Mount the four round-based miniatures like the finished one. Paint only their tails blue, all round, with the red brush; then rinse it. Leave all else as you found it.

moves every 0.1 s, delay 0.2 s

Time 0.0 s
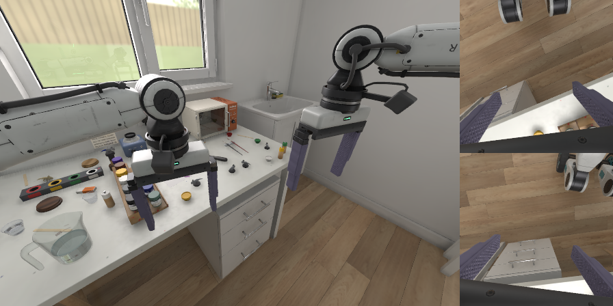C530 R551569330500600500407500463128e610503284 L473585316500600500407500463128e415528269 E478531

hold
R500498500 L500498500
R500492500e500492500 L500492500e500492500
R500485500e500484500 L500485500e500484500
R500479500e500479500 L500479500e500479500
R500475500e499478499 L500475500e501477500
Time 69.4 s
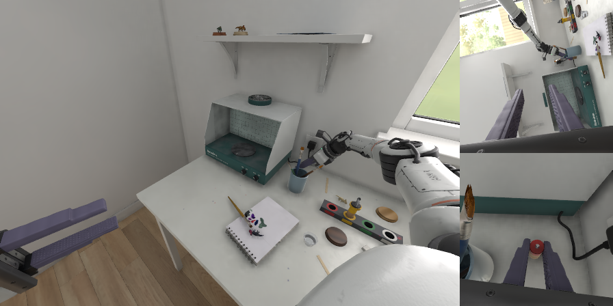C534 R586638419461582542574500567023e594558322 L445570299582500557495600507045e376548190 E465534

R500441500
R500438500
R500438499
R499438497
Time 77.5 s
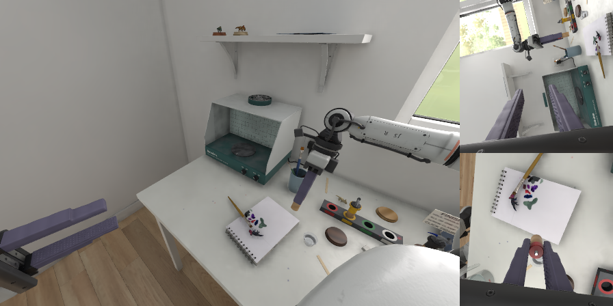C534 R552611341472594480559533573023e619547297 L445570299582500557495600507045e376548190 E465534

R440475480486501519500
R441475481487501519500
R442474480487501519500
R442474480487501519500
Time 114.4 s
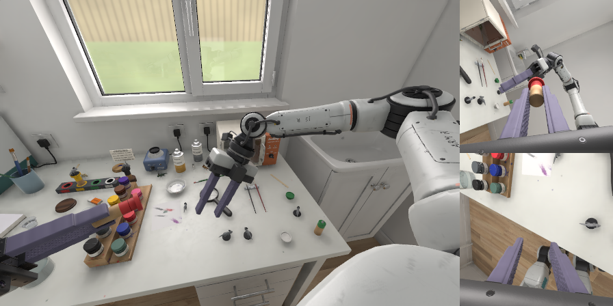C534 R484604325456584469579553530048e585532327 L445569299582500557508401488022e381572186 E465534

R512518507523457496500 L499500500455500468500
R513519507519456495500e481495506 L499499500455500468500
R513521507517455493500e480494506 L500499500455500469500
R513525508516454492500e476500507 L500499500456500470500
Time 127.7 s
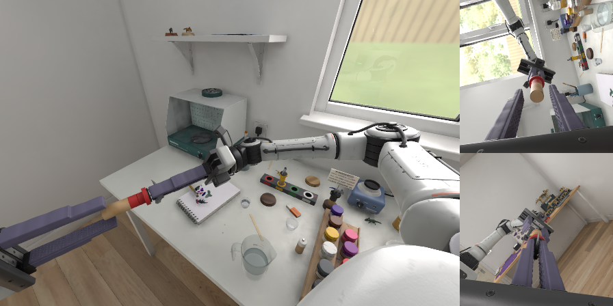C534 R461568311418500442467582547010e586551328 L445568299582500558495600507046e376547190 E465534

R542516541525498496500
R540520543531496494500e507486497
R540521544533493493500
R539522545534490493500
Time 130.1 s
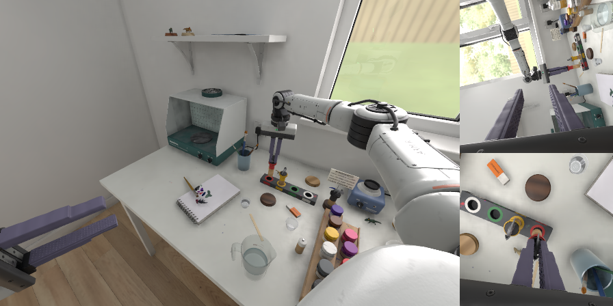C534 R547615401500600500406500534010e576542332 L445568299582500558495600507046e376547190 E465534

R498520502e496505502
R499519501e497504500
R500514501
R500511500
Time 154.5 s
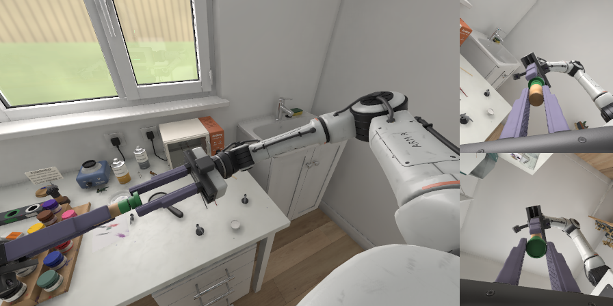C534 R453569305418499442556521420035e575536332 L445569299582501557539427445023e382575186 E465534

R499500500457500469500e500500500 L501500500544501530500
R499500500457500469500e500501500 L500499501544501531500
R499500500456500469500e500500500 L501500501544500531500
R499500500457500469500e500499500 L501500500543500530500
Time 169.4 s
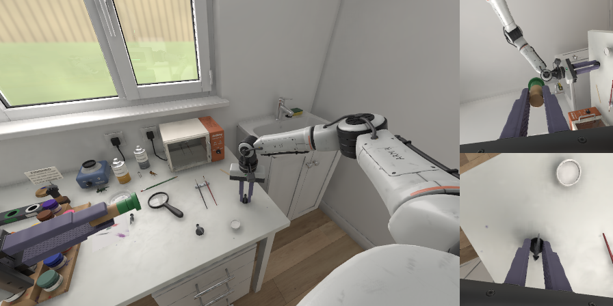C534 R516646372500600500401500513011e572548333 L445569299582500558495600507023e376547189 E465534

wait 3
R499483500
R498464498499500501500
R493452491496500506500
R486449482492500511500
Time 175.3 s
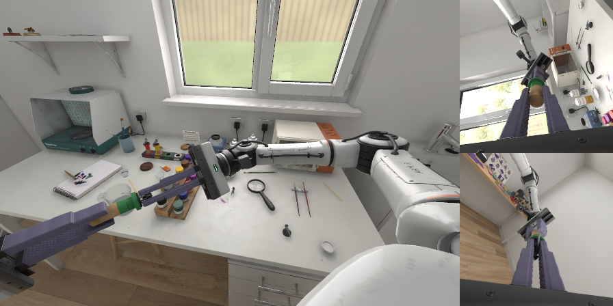C534 R455569307418500442461427556010e586557326 L445569299581500558495600507023e375547193 E465534

R502501502 B500500554
B500500546
B500500536
R502500503 B500500527
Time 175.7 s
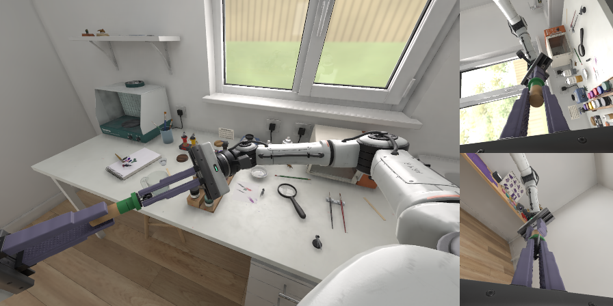C534 R456569307418500442461426556010e585557327 L445569299581500558495600507023e375547192 E465534

L499500500 B500500517
R503500503 L500500500
B505500500
L499500499 B514500499
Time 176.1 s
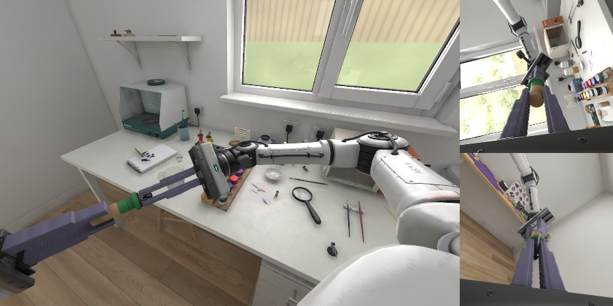C534 R456569307418500442461427556010e583557328 L445569299581500558495600507023e376547190 E465534

B525500499
B535500499
B544500499
B551500499
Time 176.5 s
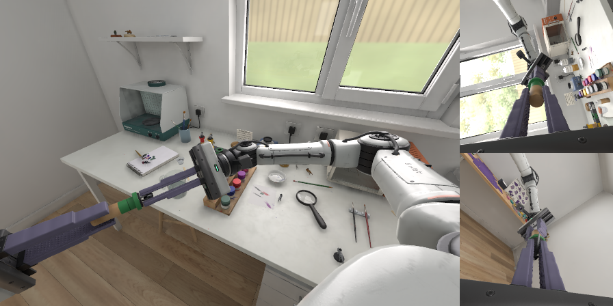C534 R456569307418500442461426555010e584557327 L445569299581500558495600508023e377547188 E465534

B556500499
B561500499
B565500499
B566500498
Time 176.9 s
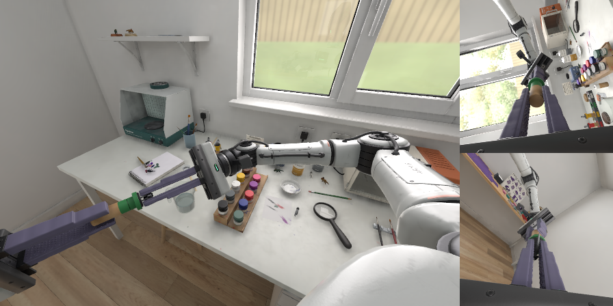C534 R456569307418500442461426556010e585557326 L445569299581500558495600507023e378547187 E465534

B566500498
B565500499
B562500499
B557500498
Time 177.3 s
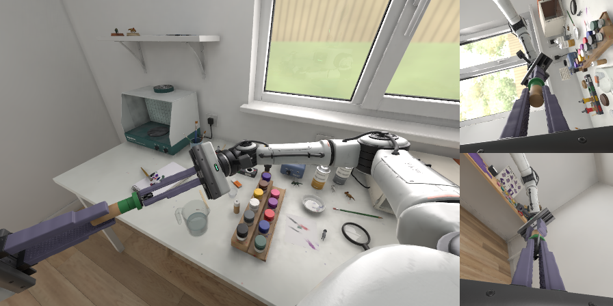C534 R456569307418500442461426556010e585557325 L445569299581500558495600507023e378547186 E465534

B551500498
B544500499
B536500500
B527500500
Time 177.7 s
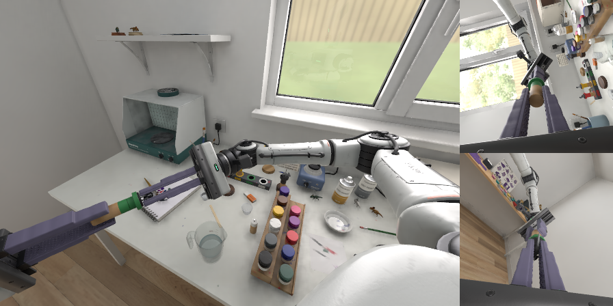C534 R456569307418500442461427556010e584557326 L445569299581500558495600507023e377547187 E465534

B517500499
B507500499
hold
hold
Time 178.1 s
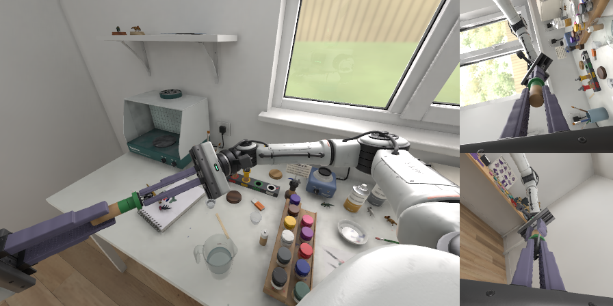C534 R456569307418500442461427556010e583557328 L445569299581500558495600507023e376547189 E465534

hold
hold
hold
hold
R500500500 L500500500500500500523
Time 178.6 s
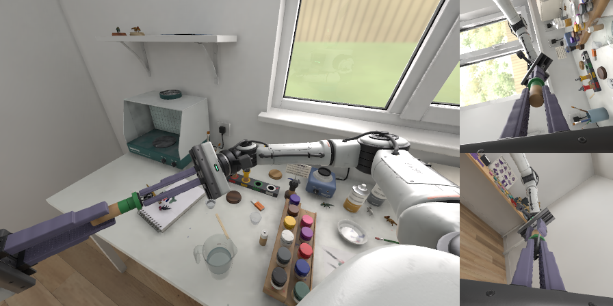C534 R456569307418500442461426556010e583557328 L445569299581500558495600507023e376547189 E465534

hold
hold
hold
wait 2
R506500504
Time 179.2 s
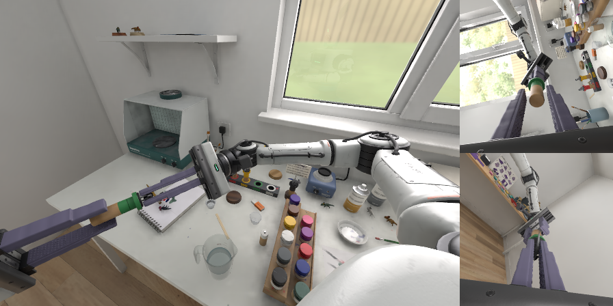C534 R456569307418500442461426555010e583557328 L445569299581500558495600508046e376547189 E465534

R519500513
R531501523500500499500
R540504531502500496500
R542509537504500491500
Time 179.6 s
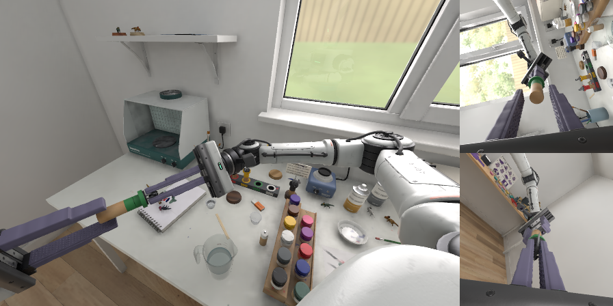C534 R460569310418500443461426555010e586556327 L445569299581500558495600507046e376547189 E465534

R540516541507500483500
R538521543510500477500e505481499
R537524545512501474500e500480502
R537525547513502473500
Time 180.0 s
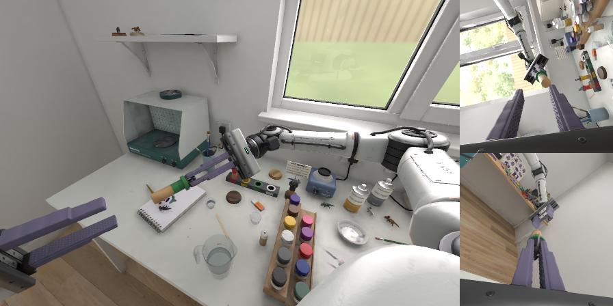C534 R477573325419515443451430551010e594551323 L445569299581500558495600508046e376547189 E465534

R537525547513503473500
R538524548513503472500
R538524548514504472500
R539523549515505473500
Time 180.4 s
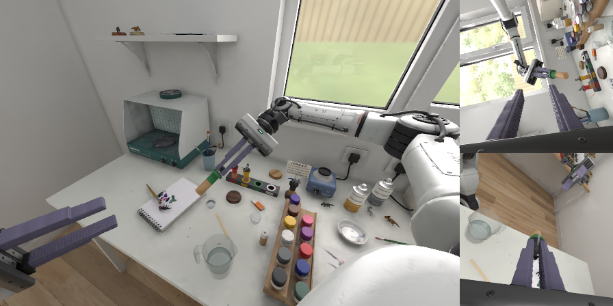C534 R494583345432555452427445541010e593544324 L445568299581500558495600507046e376547189 E465534

R540523549515505473500
R540522550515505474500e482487508
R540520551516505474500e481488508
R539522548516505475500e482491507
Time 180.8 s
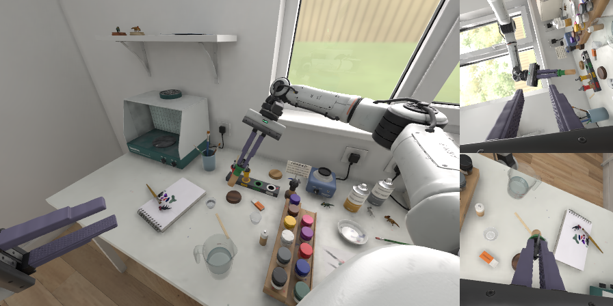C534 R511594367458586470412471538010e586540328 L445568299581500558495600507046e376547189 E465534

R534527543515505478500
R526531533512503483500
R515534520507502490500
R506529509504501496500
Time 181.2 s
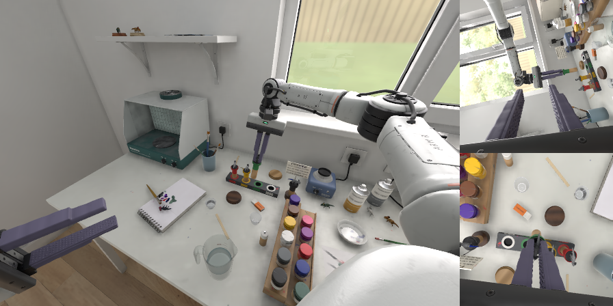C534 R528604387491599493409494541010e579537331 L445569299581500558495600507046e376547189 E465534

R502514503
R500503501
hold
hold
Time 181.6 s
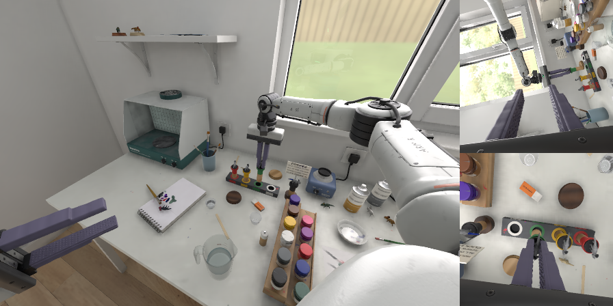C534 R533616392500600500410500543010e576540332 L445569299581500558495600507046e376547189 E465534

hold
R500509499
R499518499
R499520500
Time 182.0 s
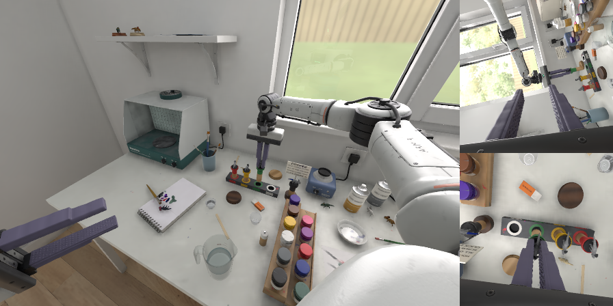C534 R532616392500600500410500543010e576540332 L445569299581500558495600507046e376547189 E465534

R500517501
R500514500
R500510500
hold
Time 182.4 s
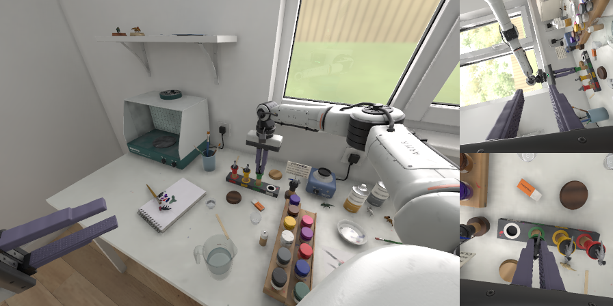C534 R532624392500600500410500543010e575543332 L445569299581500558495600507046e376547189 E465534

R500501500
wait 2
R500501500500500499512
hold
R500501500500500500500
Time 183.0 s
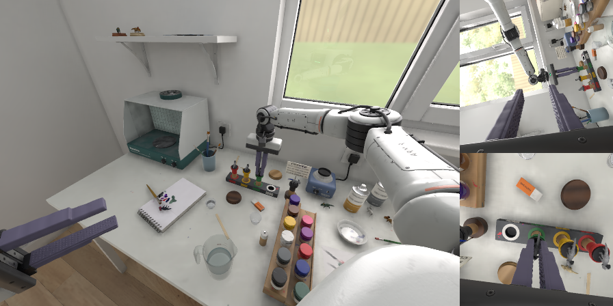C534 R532626392500600500410500543010e575544332 L445569299581500558495600508046e376547190 E465534

hold
R500491500
R500474500
R500457500
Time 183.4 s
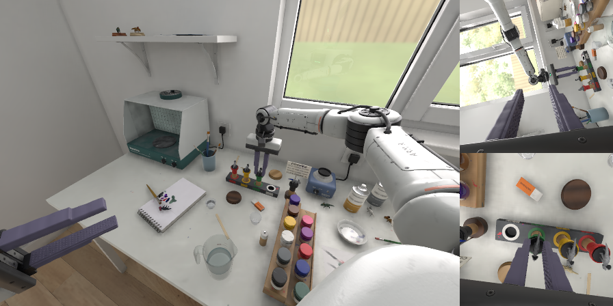C534 R532626392500600500410500543022e575544332 L445569299581500558495600507046e376547189 E465534

R500446500
R500448500
R500461499
R500476500e497487499
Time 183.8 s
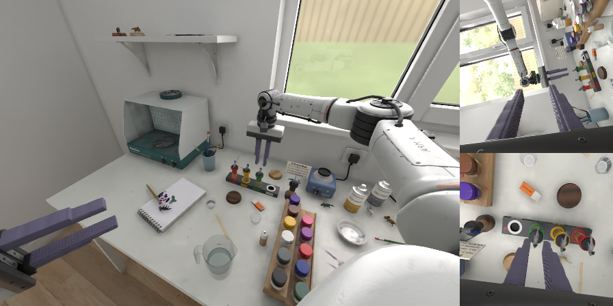C534 R532609392500600500410500543022e577538332 L445569299581500558495600508046e376547189 E465534

Re497492500
R500498500
hold
hold
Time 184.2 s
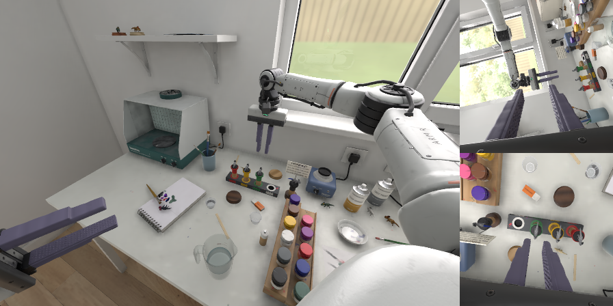C534 R532597392500600500410500543022e576533331 L445569299581500558495600507046e376547189 E465534

hold
B500500499
B500500491
B500500477
B500500461
R502501500 L502500501 B500500448
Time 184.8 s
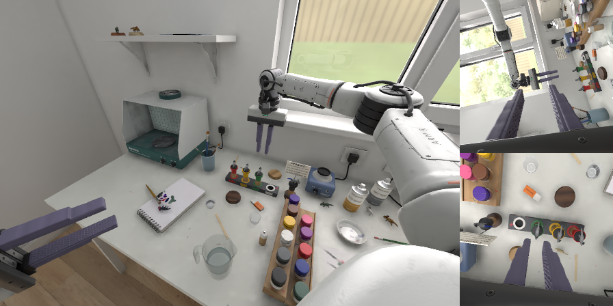C534 R532597392500600500410500543022e576533331 L445569299581500558495600508046e376547189 E465534

R502500500 B500500438
R502500500 B500500433
B500500433
B500500438
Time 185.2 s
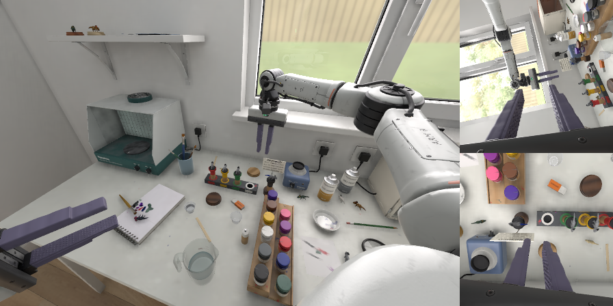C534 R533597392500600500410500543022e576533331 L446569299582500558495600507046e376547190 E465534

B500500446
R499500500 B500500458
B500500473
R498500500 L499500499
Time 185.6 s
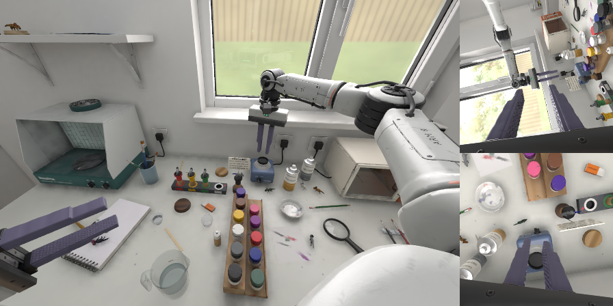C534 R533597392500600500410500543022e576533331 L446569299582500558495600507046e376547190 E465534

R497499500 L498500499
hold
R500500500
hold
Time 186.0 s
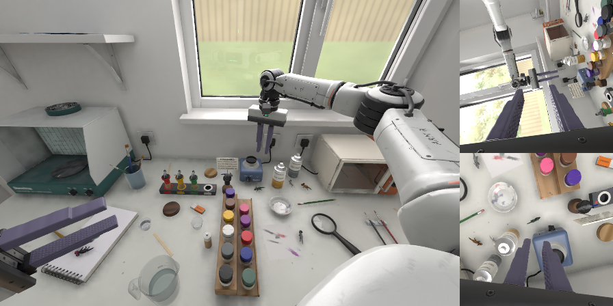C534 R532597392500600500410500543022e576533331 L445569299581500558495600507046e376547189 E465534

hold
hold
R491503487500504500524
R480507473500507500500
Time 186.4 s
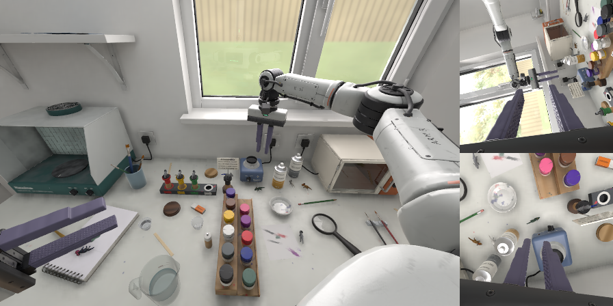C534 R532597392500600500410500543022e576533331 L445569299581500558495600507046e376547189 E465534

R472509463500510500500
R467510457500512500500
R466511455500513500500
R466512454499513501500
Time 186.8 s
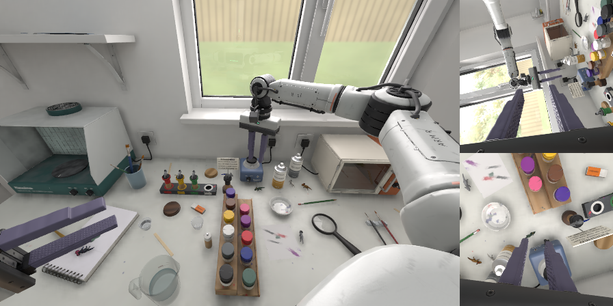C534 R523600380501600501415500553041e579533330 L445569299581500558495600507046e376547189 E465534

R465512454499513501500e491498503
R465511454499513501500e487496504
R465511454499513500500
R466512453499513500500
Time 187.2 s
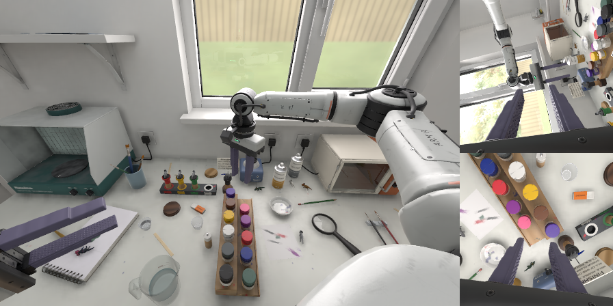C534 R507606359500600501428500569046e577534331 L445569299581500558495600507046e376547189 E465534

R465512454500513501500
R466512455500513501500
R469518459499512501500e469501505
R473525465499510501500
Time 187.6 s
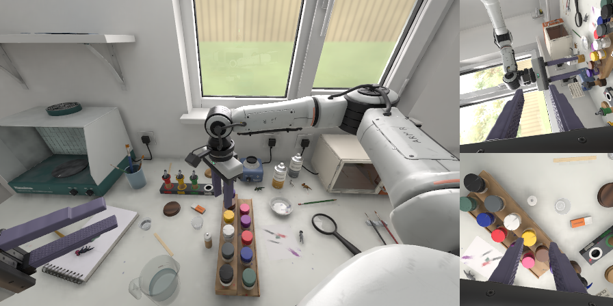C534 R492611339500600501442499582046e568533334 L445569299581500558495600507046e376547189 E465534

R483530477499506500500
R492531489499503500500
R497520497
hold
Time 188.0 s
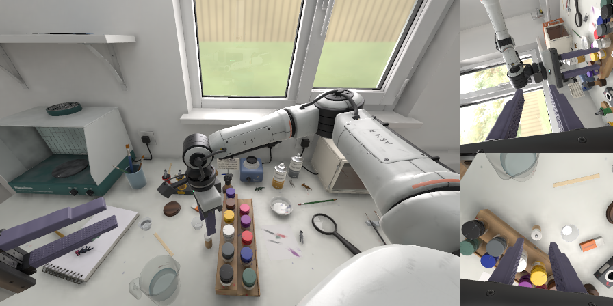C534 R482622326501600500453501588046e555536335 L445569299581500558495600507046e376547190 E465534

hold
hold
R500511501501500500500
R500521501
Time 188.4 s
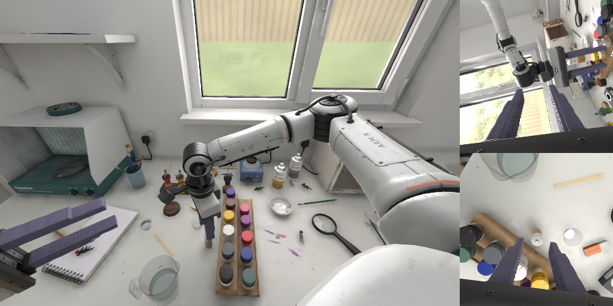C534 R482626325500600500453501589046e553539336 L445569299581500558495600507046e376547189 E465534

R500523500
R500520500500500501500
R500518500
R500516500
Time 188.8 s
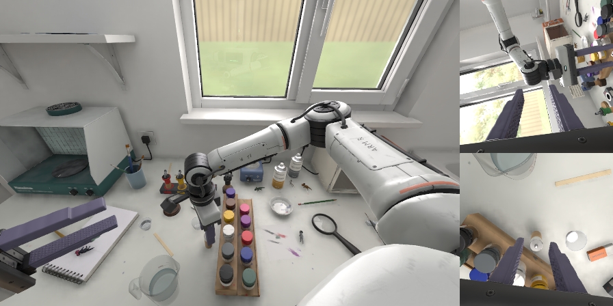C534 R482634325500600500453500589046e552542336 L445569299581500558495600507046e376547189 E465534

R500509500
hold
R500500500
hold
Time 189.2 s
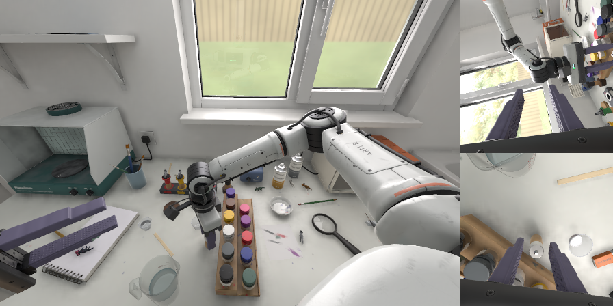C534 R482639325500600500453500589046e552545336 L445569299581500558495600507046e376547189 E465534

R500500500500500500460
R500500500500500500460
R500500500500500500460
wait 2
R500500500500500500475
hold
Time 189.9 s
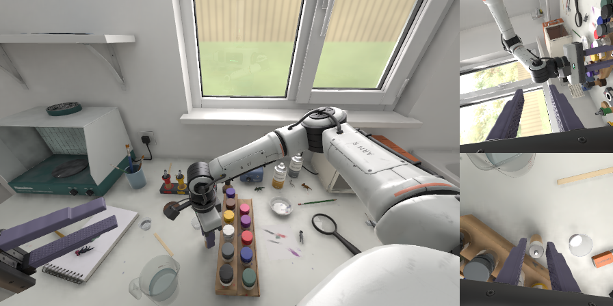C534 R482639326500600500454499589025e552545336 L445569299581500558495600507046e376547189 E465534

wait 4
R500484500
R499466499499500501500e509481500
R495452496495500507500
R490446492488500515500
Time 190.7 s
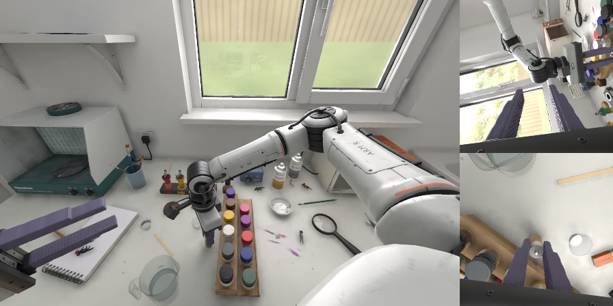C534 R482637325500600500453499588023e552544336 L445569299581500558495600507046e376547189 E465534

R484445488481500525500
R479445484475500534500
R478446483473499538500
R478445484472500539500
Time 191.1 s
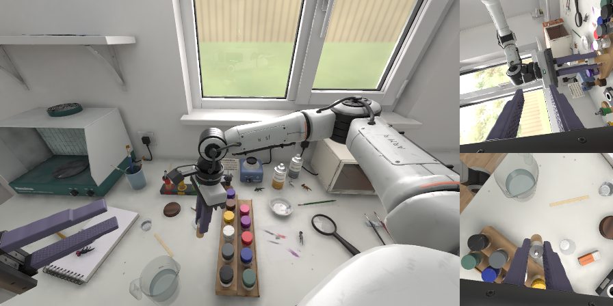C534 R478615322477596484453503588023e567540334 L445570299581500558495600508046e376548190 E465534

R478443485472500540500
R478443487473500539500
R475447485475501536500
R471454482478501531500e491529500
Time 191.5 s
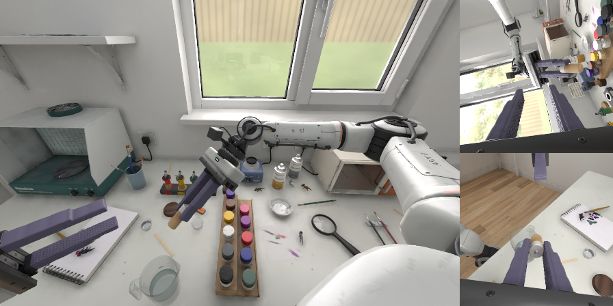C534 R468590315432555451448511585023e586550328 L445570299581500558495600507046e376548190 E465534

R468470479485501521500
R466487477492500510500
R471496479
R478499484
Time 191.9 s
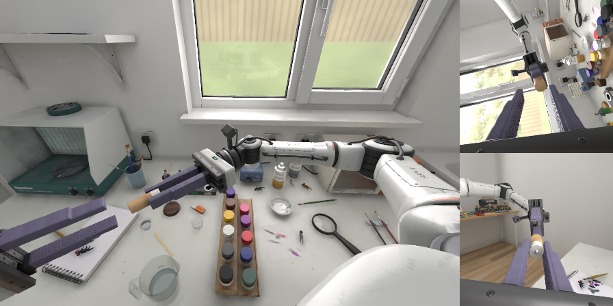C534 R456570307418504443443512581023e584560327 L445569299581500558495600507046e376547189 E465534

R488500491500501500500
hold
R500501500
hold
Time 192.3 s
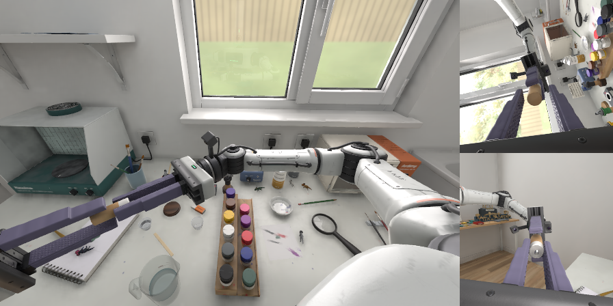C534 R446568300418500442443513581023e576564329 L445569299581500558495600507046e376547189 E465534

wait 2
L500500500500500500460
L500500500500500500460
L500500500500500500460
hold
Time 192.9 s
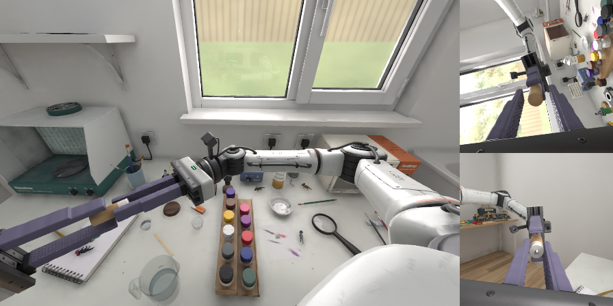C534 R446569300418500443443513581023e576564329 L445569299581500558495600507046e376547189 E465534

L500500500500500500471
hold
hold
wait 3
B500500498
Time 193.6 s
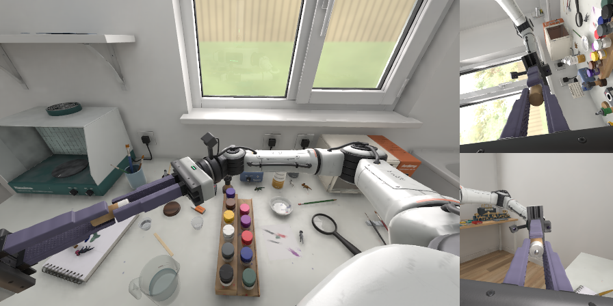C534 R446569300418500443443513581023e576564329 L445568299581500558495600508023e376547189 E465534

B500500492
B500500482
B500500472
R501499500 B500500463
L501501501 B500500455
